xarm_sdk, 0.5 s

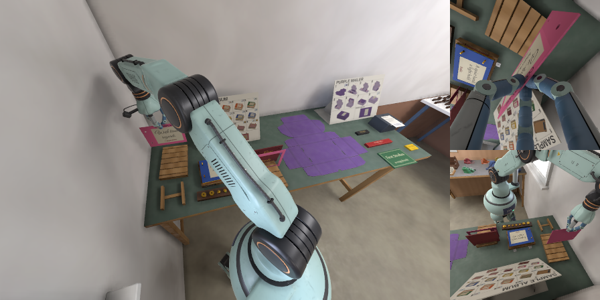R 629 3 273, -5 -10 -99, 85 -52 1, 0, tips 0 -8 146, 6 4 146, -6 4 146. Base. Head -43 50. Camera 27 157 731, 47 -45 -76, -69 -73 0
arm.set_servo_cartesian([629.0, 2.8, 272.7, 179.2, 6.3, 58.3])
arm.set_gripper_position(0)
arm.move_thumb(0.0, -8.3, 146.3)
arm.move_index(5.5, 4.5, 146.3)
arm.move_middle(-5.8, 4.5, 145.6)
base.move(0.0, 0.0, 0.0)
head.move(-43.4, 49.6)

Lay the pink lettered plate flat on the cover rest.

arm.set_servo_cartesian([577.5, 38.8, 290.6, 170.6, 12.5, 98.4])
arm.set_gripper_position(4)
arm.move_thumb(0.0, 4.5, 139.1)
arm.move_index(-8.7, -6.0, 136.2)
arm.move_middle(7.4, -4.1, 136.1)
head.move(-43.3, 49.5)
